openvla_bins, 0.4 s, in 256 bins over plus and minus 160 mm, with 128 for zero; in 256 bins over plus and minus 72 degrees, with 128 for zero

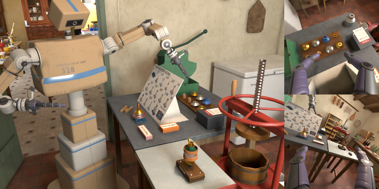R -386 49 1114, 99 1 13, 13 -7 -99, 126, tips 0 -74 146, 0 74 147. L 282 -128 1517, 59 77 26, -4 36 -93, 67, tips 0 42 146, 0 -41 147. Base. Camera 1492, -3 -93 -36

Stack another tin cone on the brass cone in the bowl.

128 128 128 128 128 128 255 128 128 128 128 128 128 158 154 168 128 130 130 136 128 128 128 128 128 128 128 128 128
